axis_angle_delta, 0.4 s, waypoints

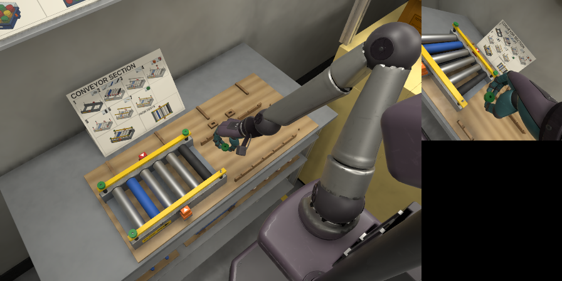R 435 33 234, 3 1 -100, 93 36 4, 20, tips 15 30 124, 24 65 125, 6 64 124, -10 43 56, -22 42 51. Base. Camera 8 417 1130, 44 -33 -83, -61 -79 -1

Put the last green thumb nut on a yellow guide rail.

position: -2.1 3.2 -5.1; rotation: 0.01 0.00 1.00 17.5; gripper: 0.5; thumb: 0.1 1.2 -0.3; index: -0.2 -0.9 -0.2; middle: 0.1 -0.4 -0.1; ring: 0.0 -0.1 0.0; little: 0.1 -0.1 0.1
base: 0.0 0.0 0.0
